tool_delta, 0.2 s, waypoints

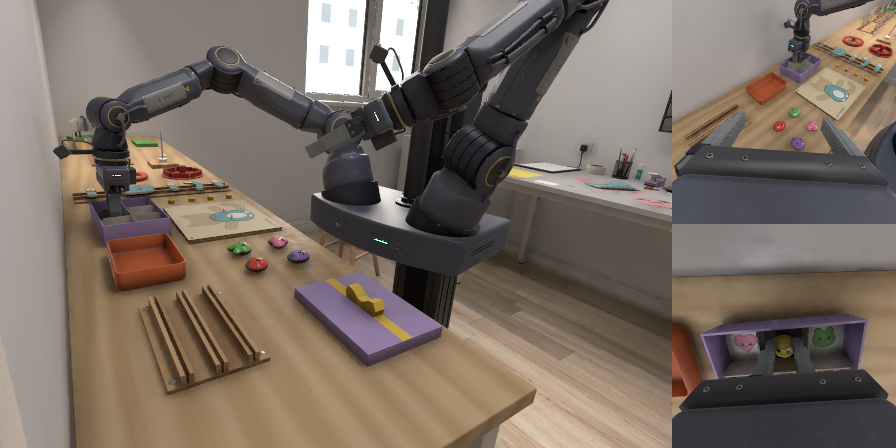R -478 303 841, -5 100 -4, -60 0 80, 25. L -12 93 675, -83 53 18, 25 6 97, 110. Base. Camera 1115, 2 32 95, 100 -7 0

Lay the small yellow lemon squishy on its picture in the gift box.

R500500501500500500514 L500500500500500500500 B500500500
